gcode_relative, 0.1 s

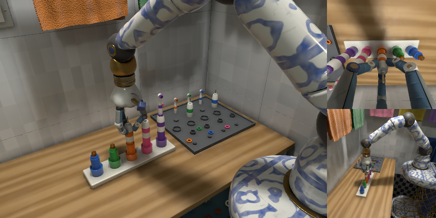R 538 212 137, 0 1 -100, 50 86 1, 18, tips 0 -15 145, 16 10 145, -15 9 146. Base. Camera -53 477 567, 72 -48 -50, -56 -83 -2

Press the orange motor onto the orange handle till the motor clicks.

G91 G1 X0.4 Y0.3 Z-3.0 A0.0 B0.0 C0.0 S30.5
